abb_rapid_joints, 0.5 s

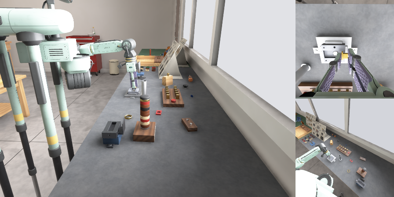R joints -104 99 72 130 -107 -92 -14, 525 206 53, 10 -3 -100, 24 97 0, 18. Torso joints 602. Base. Camera 377 -977 417, 18 92 -36, 98 -20 0
MoveAbsJ [-104.0,99.4,72.1,129.5,-107.5,-92.0,-14.0], vmax, fine, tool0;
g_MoveTo 17.5;
Set_torso [601.6];
Set_base [0.0,0.0,0.0];

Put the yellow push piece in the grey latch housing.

MoveAbsJ [-100.7,101.4,74.4,127.5,-108.1,-94.3,-14.9], vmax, fine, tool0;
g_MoveTo 14.4;
